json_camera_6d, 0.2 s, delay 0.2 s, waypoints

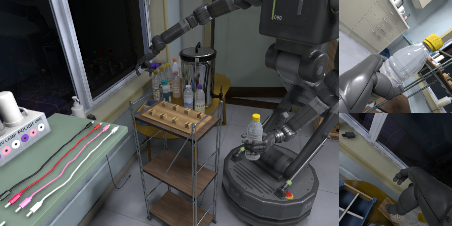R -159 -249 1537, 5 86 50, -95 -11 28, 63, tips 15 8 125, 24 86 125, 6 85 125, -10 40 66, -22 39 60. L 336 119 1073, -98 -4 21, 20 -48 85, 27, tips 16 -21 124, 24 -75 128, 4 -51 115, -12 -51 117, -28 -91 108. Base. Camera 1278, -6 -86 -51
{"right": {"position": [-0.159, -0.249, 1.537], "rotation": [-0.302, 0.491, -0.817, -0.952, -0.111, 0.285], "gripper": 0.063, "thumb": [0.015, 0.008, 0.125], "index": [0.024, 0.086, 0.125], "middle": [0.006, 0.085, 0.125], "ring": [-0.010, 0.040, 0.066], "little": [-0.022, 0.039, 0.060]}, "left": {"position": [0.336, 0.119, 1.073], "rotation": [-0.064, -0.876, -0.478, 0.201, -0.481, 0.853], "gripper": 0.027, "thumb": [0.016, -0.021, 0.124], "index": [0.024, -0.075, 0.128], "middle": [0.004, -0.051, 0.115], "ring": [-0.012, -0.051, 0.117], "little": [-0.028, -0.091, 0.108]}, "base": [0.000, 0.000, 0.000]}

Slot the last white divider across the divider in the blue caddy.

{"right": {"position": [-0.160, -0.248, 1.537], "rotation": [-0.289, 0.496, -0.819, -0.956, -0.108, 0.272], "gripper": 0.062, "thumb": [0.015, 0.008, 0.124], "index": [0.024, 0.085, 0.125], "middle": [0.006, 0.085, 0.125], "ring": [-0.010, 0.040, 0.066], "little": [-0.021, 0.039, 0.060]}, "left": {"position": [0.335, 0.118, 1.072], "rotation": [-0.076, -0.876, -0.476, 0.198, -0.481, 0.854], "gripper": 0.011, "thumb": [0.017, -0.030, 0.124], "index": [0.024, -0.072, 0.128], "middle": [0.005, -0.049, 0.113], "ring": [-0.012, -0.048, 0.115], "little": [-0.027, -0.092, 0.108]}, "base": [-0.047, -0.092, 0.075]}
